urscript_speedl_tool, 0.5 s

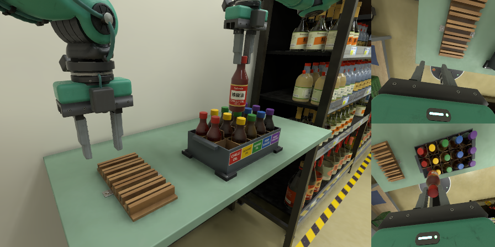R 153 25 574, 0 100 0, 82 0 57, 26. L -148 172 335, 0 100 0, 78 0 62, 44. Base. Camera 353, 1 35 94, 100 -2 0

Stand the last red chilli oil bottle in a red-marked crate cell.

speedl(in_tool([-0.010, -0.048, 0.122, 0.00, 0.00, 0.00]), a=5) # right
rq_move(216) # right
speedl(in_tool([0.000, 0.001, 0.000, 0.00, 0.00, 0.00]), a=5) # left
rq_move(153) # left
set_base([0.000, 0.000, 0.000])
